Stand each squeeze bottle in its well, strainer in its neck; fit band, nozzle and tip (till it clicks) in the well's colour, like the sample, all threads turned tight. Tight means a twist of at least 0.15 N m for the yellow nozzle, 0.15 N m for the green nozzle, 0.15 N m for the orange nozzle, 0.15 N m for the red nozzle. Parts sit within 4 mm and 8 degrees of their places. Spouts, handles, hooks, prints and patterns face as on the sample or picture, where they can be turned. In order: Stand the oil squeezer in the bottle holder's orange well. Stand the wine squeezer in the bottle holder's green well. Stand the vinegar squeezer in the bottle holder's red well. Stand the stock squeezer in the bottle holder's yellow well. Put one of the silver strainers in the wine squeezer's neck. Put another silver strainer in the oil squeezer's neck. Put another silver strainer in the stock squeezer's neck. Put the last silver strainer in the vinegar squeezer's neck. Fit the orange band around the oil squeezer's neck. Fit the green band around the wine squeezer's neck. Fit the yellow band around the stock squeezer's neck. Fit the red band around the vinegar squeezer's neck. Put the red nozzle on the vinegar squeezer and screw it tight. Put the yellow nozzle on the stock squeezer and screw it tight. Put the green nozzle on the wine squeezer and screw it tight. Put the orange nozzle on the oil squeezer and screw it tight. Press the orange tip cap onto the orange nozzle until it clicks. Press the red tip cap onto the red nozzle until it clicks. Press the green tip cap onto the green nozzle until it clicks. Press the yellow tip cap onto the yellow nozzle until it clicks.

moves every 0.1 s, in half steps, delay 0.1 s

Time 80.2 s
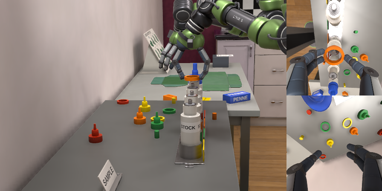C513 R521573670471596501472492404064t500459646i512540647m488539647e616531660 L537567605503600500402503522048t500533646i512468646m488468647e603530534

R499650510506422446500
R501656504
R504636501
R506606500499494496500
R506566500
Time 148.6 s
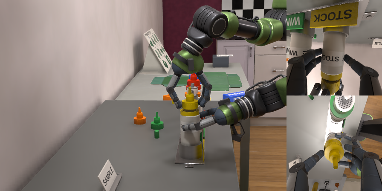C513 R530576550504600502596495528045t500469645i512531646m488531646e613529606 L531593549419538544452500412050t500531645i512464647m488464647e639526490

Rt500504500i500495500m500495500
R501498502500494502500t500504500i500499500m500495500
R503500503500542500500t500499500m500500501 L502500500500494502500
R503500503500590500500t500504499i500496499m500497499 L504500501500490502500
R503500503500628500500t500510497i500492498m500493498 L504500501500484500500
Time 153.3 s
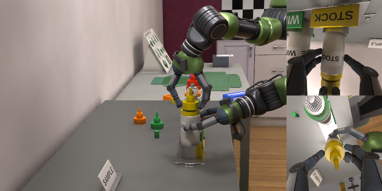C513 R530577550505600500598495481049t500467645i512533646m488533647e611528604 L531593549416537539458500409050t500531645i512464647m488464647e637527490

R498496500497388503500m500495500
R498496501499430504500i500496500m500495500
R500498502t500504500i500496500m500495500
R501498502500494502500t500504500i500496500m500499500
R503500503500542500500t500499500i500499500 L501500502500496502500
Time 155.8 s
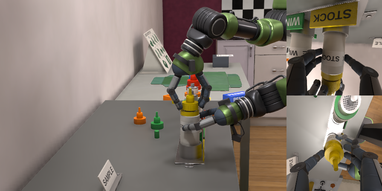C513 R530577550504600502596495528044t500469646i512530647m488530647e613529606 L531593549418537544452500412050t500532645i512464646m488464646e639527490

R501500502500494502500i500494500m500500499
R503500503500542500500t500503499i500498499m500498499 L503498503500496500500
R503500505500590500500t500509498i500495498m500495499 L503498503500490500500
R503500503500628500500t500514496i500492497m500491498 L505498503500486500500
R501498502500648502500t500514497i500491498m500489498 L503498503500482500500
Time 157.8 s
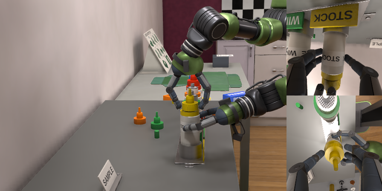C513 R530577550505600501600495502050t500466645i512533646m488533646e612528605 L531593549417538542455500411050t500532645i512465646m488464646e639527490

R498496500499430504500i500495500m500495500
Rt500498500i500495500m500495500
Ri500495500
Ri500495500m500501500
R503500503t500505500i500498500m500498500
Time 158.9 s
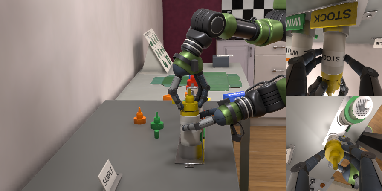C513 R530577550503600502591496541038t500471645i512526646m488526646e613529607 L531593549419538545451500413050t500532646i512465646m488465646e640526491

R503500503500612500500 L504498501500488500500
R503500503500640502500 L503500503502484500500
R501500504500652502500 L503498503502482500500
R501500504501656502500 L503498503500480500500
R501498504501656502500 L503498503500482500500
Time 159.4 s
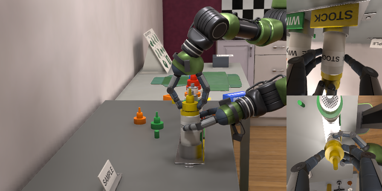C513 R530577551504600498594495466038t500472645i512526646m488527646e609527601 L532593549415537538459500409050t500531646i512464646m488464646e636527490

R501500502501656502500 L503498503500482500500
R501498502501634502500t500506499i500495499m500495499 L503500503500484500500
R503498503502592500500t500499500i500499500m500499500
R503498503502526500500t500498500i500501500m500501500 L504498501500496500500
R502498500502452500500t500497500i500502500m500502500 L502498499500502500500
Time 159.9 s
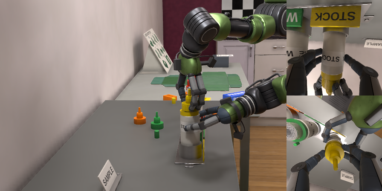C513 R530577551501600496534496406040t500470645i512527646m488528647e600522593 L531593549412537529469500405050t500531646i512464646m488464646e632528491

R502498500500396500500t500497500i500504500m500504500 L502498499500506500500
R502498500500362500500 L502498500500508500500
R502498500500348500500i500502500m500503500 L502498500500508500500
R500498500500344502500t500499500i500503500m500502500 L501498502500508500500
R500498500500344502500t500498500 L502498500500508500500
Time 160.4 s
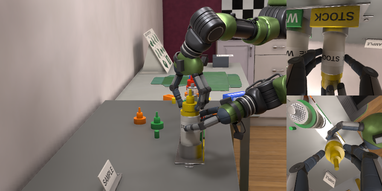C513 R530578550505600498587495452047t500467645i512531646m488532647e609527601 L532593549413537532465500406050t500531646i512464646m488464646e634528490

R500498500499346504500m500501500 L502498500500508500500
R498498500499368504500t500504501i500495500m500495500 L502498500500508500500
R498496500499410504500t500504501i500495500
R498496500499450504500t500504500m500495500
Rt500505500i500495500m500495500
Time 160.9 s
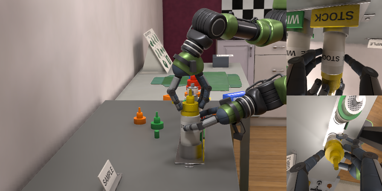C513 R530577550504600502593496536043t500469646i512529646m488529647e613529607 L532593549415538537461500408050t500531646i512465646m488464646e636527490

Rt500505500i500500501m500499500
Rt500502500i500499500m500498500
Rt500506498i500494498m500494498
Rt500511496i500489497m500489497
Rt500513496i500489497m500488497
Ri500489497
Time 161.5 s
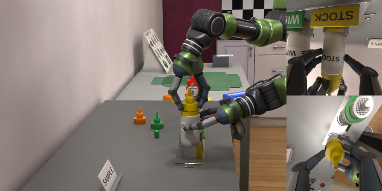C513 R530577550503600502591496541038t500472645i512528646m488527646e613529607 L531593549415538537460500408050t500531646i512464646m488464646e636527490

R504498501500506500500t500515496i500486497m500486497 L502500500
R503498503500540500500t500524491i500480494m500480494
R503500503500578500500t500525491i500479494m500479494
R501498502500612500500t500526490
R501498504500628502500m500479493
R501498504500634502500
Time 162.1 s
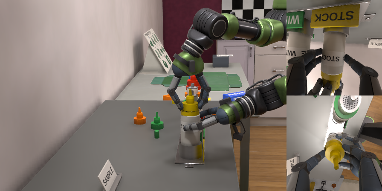C513 R530578550504600500600496503036t500473645i512527646m488526646e611528604 L532593549415538537460500408050t500531646i512464646m488464646e636527490

R501498504501628502500
R501498502501596502500
hold
hold
hold
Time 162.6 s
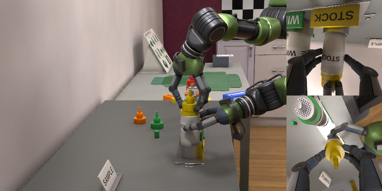C513 R530578551503600498580497440036t500473645i512527646m488526646e607526598 L531593549415538537460500408050t500531645i512465646m488464646e636527490

hold
hold
R501498502500498500500t500519494i500484496m500484496 Lt500490498i500508499m500509498
R502498500500494500500t500507498i500494499m500494499 Lt500497500i500503500m500503500
Rt500499500i500501500m500501500 L502498500t500501500i500499500m500499500
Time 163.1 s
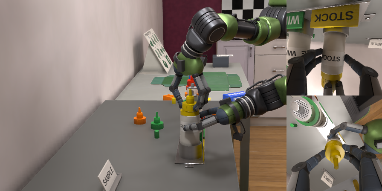C513 R530578551503600498580497440037t500473645i512527646m488527647e607526598 L531593549415538537460500408051t500532646i512464646m488464646e636527490

Rt500498500i500502500m500502500 Lt500502500i500498500m500498500
Rt500497500i500503500m500503500 Lt500503500i500497500m500497500
R503496503t500497500i500504500m500504500 L504498501t500504500i500496500m500496500
R503476503t500493500i500506500m500507500 L516492496t500510500i500492500m500492500
R503452503 L531486491i500495500m500496500
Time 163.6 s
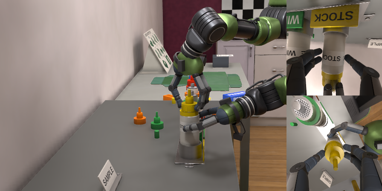C513 R530577551503600498581497441047t500468645i512532647m488532647e607526599 L532593549415538537460500408062t500537646i512459646m488458646e636527490

R500416506t500496501 L550478490i500498500
R498390514500504500500i500502500 L563474497m500501500
R492388533500508500500 L571472512499500498500
R486408554500514500500 L573472529499498496500
R480450579500522500500 L570474551499496496500
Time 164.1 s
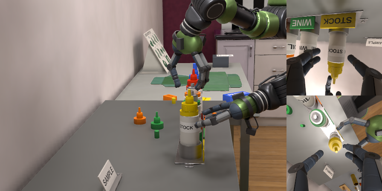C513 R528559554502600498579497439055t500463646i512536647m488536647e605525598 L543588549415538536461500408070t500543646i512457646m488457646e634524480

R475488599500528500500t500499500 L565478568497492495500
R470530618500534500500 L557484585499490498500
R464558631502536500500 L545488592499486498500
R463578637502540500500 L525498589500484500500
R463586639502542500500 L502504581500482502500
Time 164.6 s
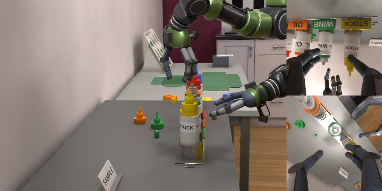C513 R522564576502600498564497423056t500463646i512536647m488536647e605527606 L552585563413540530467500405070t500543646i512457646m488457646e621528486

R463590639501542502500 L476514570501480504500
R463590637501542502500 L454522560501478504500
R463592637501542502500 L434528547501480502500
R463592637502542500500 L427532537501482502500
R464592633502540500500 L432528524500486502500
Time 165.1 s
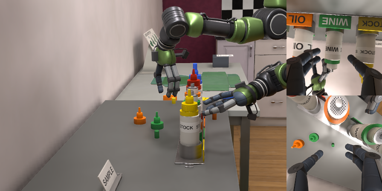C513 R513582603501600498539497408056t500463646i512536647m488536647e603527612 L544589575409538518480500402070t500543646i512457646m488457646e618532506

R466590624502536500500 L445522515500488500500
R475578599501528502500 L465512508
R484562570501518502500
R492538539501510502500
hold
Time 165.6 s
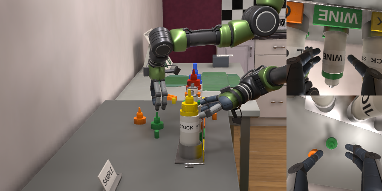C513 R508596621501600498522498402056t500463646i512536647m488536647e596525616 L536592576408538513486500401070t500543646i512457646m488457646e615532514

hold
hold
L502500500
hold
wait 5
R500500498
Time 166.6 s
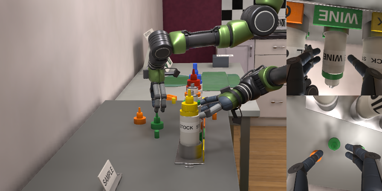C513 R508597622500600498521498402056t500463646i512536647m488536647e596525616 L536593577408538513486500401070t500543646i512457646m488457646e615532514

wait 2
R502498499
hold
R502498499
hold
R502502499
R500522500
R500548500
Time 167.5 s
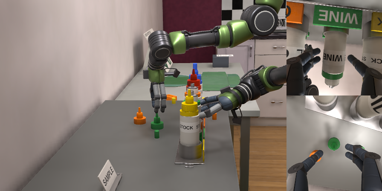C513 R508598622500600498521498402056t500463646i512536647m488536647e595524616 L536593577408538513486500401070t500543646i512457646m488457646e615532514

R500568500
R502576500t500503500i500497500m500497500
R502566500t500504500
R502550500i500497500m500497500
R502532500t500505500i500495500m500495500
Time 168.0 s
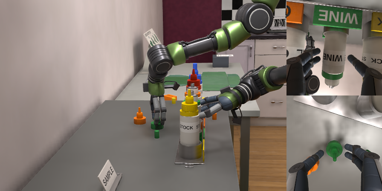C513 R507611622500600498521498402050t500466646i512533647m488533647e590522616 L536593577408538513486500401070t500543646i512457646m488457646e615532514

Rt500505500i500495500m500495500
R502506499t500505500i500495500m500495500
Rt500506500i500495500m500495500
R502500499t500501500i500499500m500495500
R502496499t500503499i500498499m500498499
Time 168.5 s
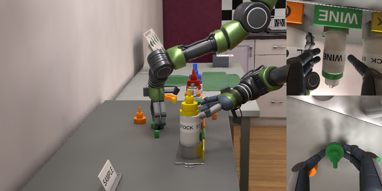C513 R507613622500600498521498402041t500471646i512529647m488528647e589522616 L536592577408538513486500401070t500543646i512457646m488457646e615532514

R502478499t500508498i500494499m500495499
R503450497500498500500t500513496i500491498m500492498
R509412488500492500500t500511497i500492498m500493498
R517382473500480500500m500492498
R531366452500456500500i500491498m500491498
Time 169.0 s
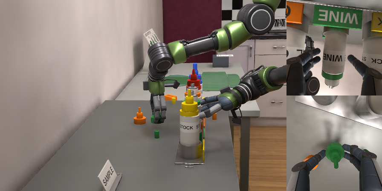C513 R508603621500600498525498403038t500472645i512528646m488528647e595524616 L536593577408538513486500401070t500543646i512457646m488457646e615532514

R541362430500432498500t500511497i500490498m500490498
R551372412500410498500t500512497i500489498
R559384399500398498500
R563400392500388498500
R566408387499384498500
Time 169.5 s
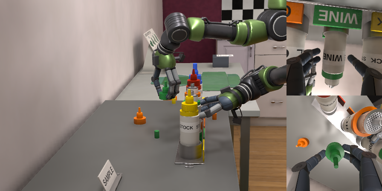C513 R517579605502600499572498431038t500473645i512528647m488528647e612530616 L536593576408538513486500401070t500543646i512457646m488457646e615532514

R567412381499382498500
R570416378498384500500
R568432379498396500500
R563452390498412500500
R548484417498440500500
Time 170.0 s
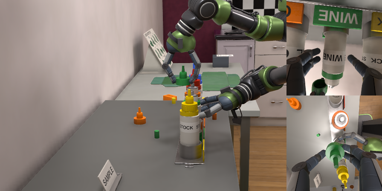C513 R530564582503600501600497497038t500473645i512528647m488528647e622531616 L536592577408538513486500401070t500543646i512457646m488457646e615532514

R530510446498464500500
R515518473
hold
hold
R502502499
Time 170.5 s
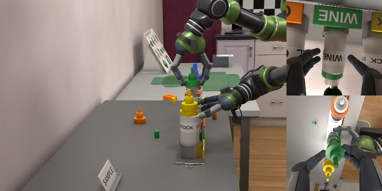C513 R534566575503600501599497513038t500473645i512528647m488528647e623531616 L536593577408538513486500401070t500543646i512457646m488457646e615532514

hold
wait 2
R502510507
R501520513
R501530513
R502534507
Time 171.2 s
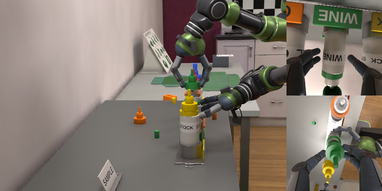C513 R534568577503600501599497513038t500473645i512528647m488528647e624532617 L536593576408538513486500401070t500543646i512457646m488457646e615532514

R501530502
R502524500
R502524500
R502526499
R502522499
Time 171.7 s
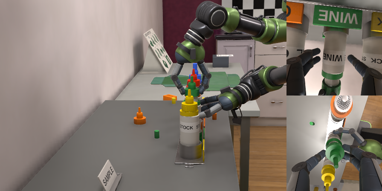C513 R534574577503600501599497513038t500473645i512528647m488528647e625532618 L536593576408538513486500401070t500543646i512457646m488457646e615532514

hold
hold
hold
R502504500500520500500 L500500500t500496499i500504500m500504500
R502504500500544500500 L498500500i500505500m500505500
R504504501500582500500 Lt500495500i500505500m500505500
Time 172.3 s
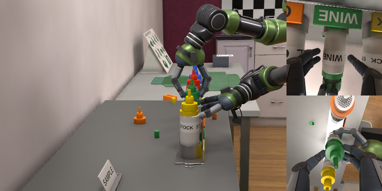C513 R534575577503600500600497509038t500473645i512528647m488528647e625532617 L536593577408538513486500401066t500542645i512459646m488459646e615532514

R504504501500614500500 Lt500495500i500505500m500505500
R503504503500638500500 Lt500495500i500505500m500505500
R501504502500650500500 Lt500495500i500505500m500505500
R503504503500654500500 Lt500495500i500505500m500505500
R504504501502650500500t500509498i500492498m500492498 Lt500499500i500500501m500500501
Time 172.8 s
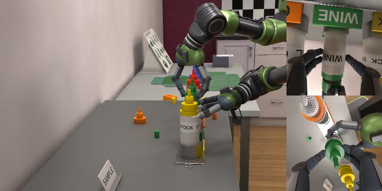C513 R534575577503600497577496436038t500473645i512528647m488528647e617530612 L536593577408538513486500401053t500535645i512465646m488465646e615532515

R504502501502614500500t500503499i500497499m500497499 Lt500496500i500503500m500503500
R504502501504566499500t500499500i500501500m500501500 Lt500491498i500507499m500507499
R502502500502494499500t500498500i500502500m500503500 L502498499500506502500t500487497i500511498m500511498
R502502500502432499500t500497500i500504500m500504500 L502498499500512502500
R502500500500388500500t500496500i500504500m500504500 L502498499500516502500t500487497i500512498m500512498
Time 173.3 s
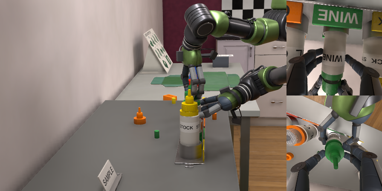C513 R534576577501600497535496406042t500470645i512530646m488529646e613529609 L536593576408538515484500401050t500533645i512465647m488466647e616532513

R502498500500366500500t500496500i500504500 L502498499500518500500
R502496500500360502500i500502500m500502500 L502498499500518500500
R500498500500358502500 L500498498500520500500
R500498498500358502500 L500500498500520500500
R499498498499364504500t500503500i500496500m500496500 L501500496500518500500
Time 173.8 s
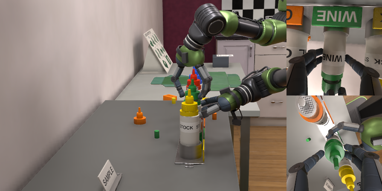C513 R534576577505600499595495468050t500466645i512533646m488533646e623531616 L536593576411538525472500404050t500533645i512466647m488466647e618532507

R498496500499398504500t500504500i500495500m500495500 L500500498502514500500
R500496500499436504500
R500498500t500504500i500495500m500495500
R502500500500494502500t500504500i500495500m500495500 L502498499500498500500
R501500502500538500500t500504500i500501500m500499500 L504498501500490500500
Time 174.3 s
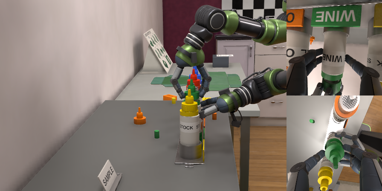C513 R534576577503600501597497523041t500470645i512529647m488528646e626532618 L535593576413537532465501406050t500533645i512466647m488466647e619532504

R503500503500582500500t500502500i500498500m500498500 L506498501500478500500
R501500502500618500500t500507498i500494498m500494498 L505498503500470500500
R501500502502634500500t500511496i500489497m500490497 L503498505500466500500
R501500502501640502500t500512497 L503498505500464500500
R501500502501642502500t500512497i500490498m500489498 L503498505500464500500
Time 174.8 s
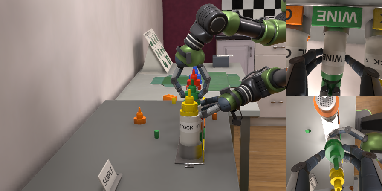C513 R534576577504600499593495465038t500472644i512528646m488527646e621531614 L536593577409537518480500402050t500533645i512466647m488466647e616532513

R501498502501644502500 L503498503500464500500
R501498502502638500500t500509498i500492498m500492498 L503498505500466500500
R501498502502606500500t500503499i500497499m500497499 L503498503500474500500
R502498500502560500500t500499500i500501500m500501500 L501498502500486500500
R502498500502490500500t500498500i500502500m500502500 L502498499500504500500
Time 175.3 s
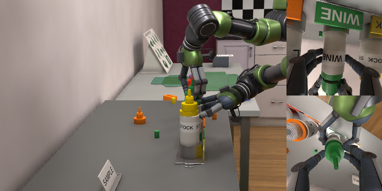C513 R534576578501600496533496406039t500472645i512528646m488527646e612529608 L536593577407537498502500400050t500533645i512466647m488466647e612531524

R502498499500428500500t500497500i500503500m500503500 L503500497500520500500
R502500499500386500500t500497500i500504500m500504500 L503500495500530500500
R501498496500366500500 L501498494500534500500
R500498498501360502500t500498500m500503500 L501498494500536500500
R499498498500358502500 L501498494500536500500
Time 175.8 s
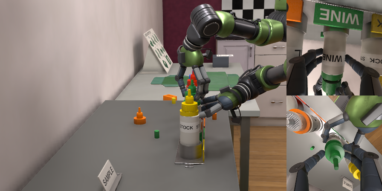C513 R534576577504600497576496435047t500468645i512532646m488532646e619531613 L536593576408538511488500401050t500533645i512466647m488466647e615532515

R498498500500358502500t500498501 L501500496500536500500
R499498498500364502500t500503501i500496500m500496500 L501498496500534500500
R500498500499396504500 L501498496500526502500
R500498500499434504500t500505500i500496500m500495500
Rt500505500i500496500m500495500
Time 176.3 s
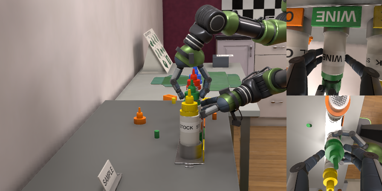C513 R534576577504600501599496516043t500469645i512530646m488530646e626532618 L536593576413538531467500406050t500533645i512466647m488466647e619532505

R502498500500494502500t500505500i500500501m500499500 L502500500500500500500
R501500502500538500500t500502500i500499500m500499500 L504500501500490500500
R503500503500584500500t500506498i500494499m500495499 L503500503500478500500
R503500503500618500500t500511497i500490498m500490498 L503498503500470500500
R501500502502636500500t500512496i500489497m500489497 L503498503500466500500
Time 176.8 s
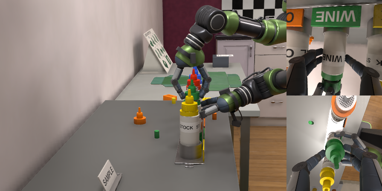C513 R534576577504600500600496500040t500472645i512529647m488528647e624532617 L536593576411537527471500404050t500533645i512466647m488466647e617532508

R501500502501640502500t500513496i500489497m500489497 L503498503500464500500
R501500502501642502500 L503500505500464500500
R501498502501644502500m500490498 L503500505500464500500
R501498502502638500500t500510498i500492499m500492499 L503498505500466500500
R502498500502604500500t500503500i500497500m500497500 L501498502500474498500
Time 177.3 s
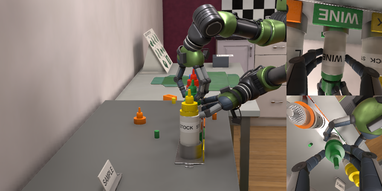C513 R534577577502600496559496419038t500473645i512529646m488527646e615530610 L536593577407537505494500400050t500533645i512466647m488466647e613531521

R502498500502558500500t500499500i500501500m500501500 L501498502500486498500
R502498500502488500500t500498500i500502500m500502500 L502498500500504500500
R502498499500428500500t500497500i500503500m500503500 L503500497500518500500
R502498499500386500500t500497500i500504500m500504500 L503500495500530500500
R501498496500368500500i500502500 L501498494502534500500
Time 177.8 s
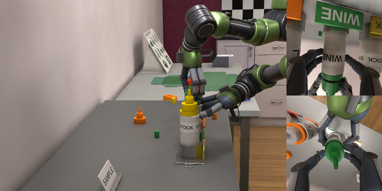C513 R534577577502600497548496412044t500469645i512531647m488530647e615530610 L536593577407538502497500400050t500533645i512466647m488466647e613532520

R500498498501360502500t500497500 L501498494500536500500
R499498498501358502500i500501500m500502500 L501498494500536500500
R498498500500358502500 L501498496500536502500
R498498500500364502500t500504500i500496500m500496500 L501500496500534502500
R498498500499398504500t500505500i500495500m500495500 L501498496500526502500
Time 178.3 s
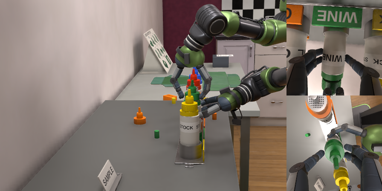C513 R534577577505600500599495487049t500466645i512533647m488533647e624531617 L536593576411538524474500403050t500533645i512466647m488466647e618532507

R500498500499436504500t500505500i500495500m500495500
Rt500505500i500495500m500495500 L502498499
R502498500500488502500t500505500i500499500m500499500
Rt500502499i500498499m500498499
R502500500500498500500t500507498i500494498m500494498
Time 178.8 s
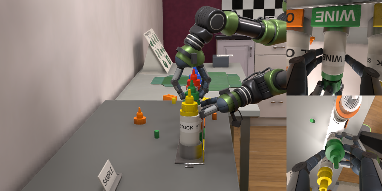C513 R534576577503600501597497524040t500472646i512530647m488529647e626532618 L536593576413537532465500406050t500533645i512466647m488466647e619532504

Rt500511496i500489497m500490497
Rt500512497i500489498m500490498
R502498500500506500500t500512497i500489498m500490498 L502500500500498500500t500488498m500512497
R502498500500542500500 L504500501500490500500
R503498503500584500500 L503500503500478500500
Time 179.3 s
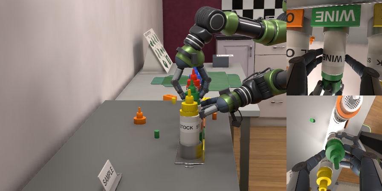C513 R534577577503600501597497523038t500473645i512529646m488527646e626532618 L536593576413537532466500406050t500533645i512466647m488466647e619532505

R503500503500618500500 L503500503500470500500
R501498502500634500500 L503498505502466500500
R501498502501642502500 L503498505500464500500
R501500502501644502500 L503498505500464498500
R501500502501644502500 L503498505500464498500
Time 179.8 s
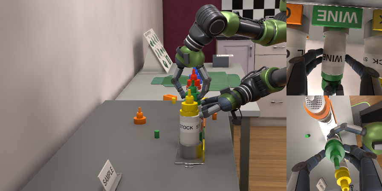C513 R534577577504600498585496447038t500473645i512529646m488527646e619531613 L536593577408537514485500401050t500533645i512466647m488466646e615532516

R502498500502636500500t500509498i500492499m500492499 L503498505502466500500
R502498500502604500500t500503500i500497500m500497500 L501498502500474500500
R502498500502558500500t500499500i500501500m500501500 L501498502500486500500
R502498500500490500500t500498500i500502500m500502500 L502498499500504500500
R502500500500428500500t500497500i500503500m500503500 L503500497500520500500
